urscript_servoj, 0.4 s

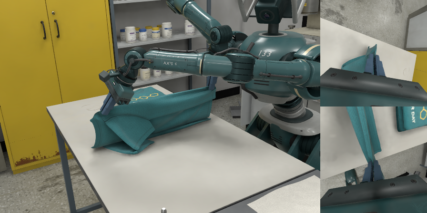R joints 138 16 -105 124 -49 84 -87, 259 -70 957, 0 -28 -96, -1 -96 28, 5. L joints 102 -3 -96 39 100 -60 48, 683 -61 956, 45 -35 -82, 1 -92 39, 5. Torso joints 262. Base. Camera 962 920 1348, -41 -84 -36, -89 46 -5
servoj([2.4060, 0.2745, -1.8350, 2.1561, -0.8474, 1.4683, -1.5150]) # right
rq_move(244) # right
servoj([1.7764, -0.0482, -1.6813, 0.6773, 1.7493, -1.0533, 0.8400]) # left
rq_move(244) # left
set_torso([0.262])
set_base([0.000, 0.000, 0.0000])

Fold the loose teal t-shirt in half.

servoj([2.4616, 0.3332, -1.8411, 2.1677, -0.8097, 1.5744, -1.5662]) # right
rq_move(241) # right
servoj([1.7831, -0.0760, -1.6383, 0.6654, 1.7466, -0.9895, 0.8917]) # left
rq_move(255) # left
